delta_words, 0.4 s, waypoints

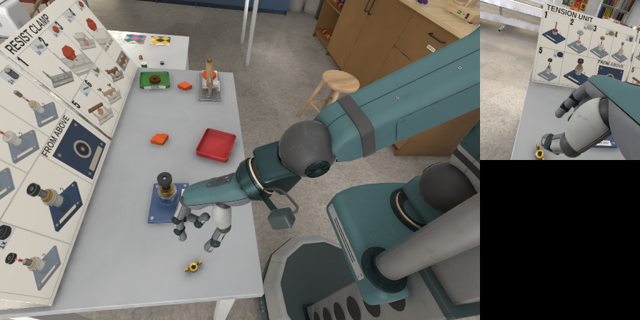R -29 395 157, -16 90 -40, -95 -3 32, 19, tips 16 23 124, 15 71 125, 6 44 75. Base. Camera 539, 9 75 65, 99 -11 0

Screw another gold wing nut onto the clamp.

R left 4 down 105 near 1 tipaway 1 tipright 2 open 1t500500500i500500499m500500500
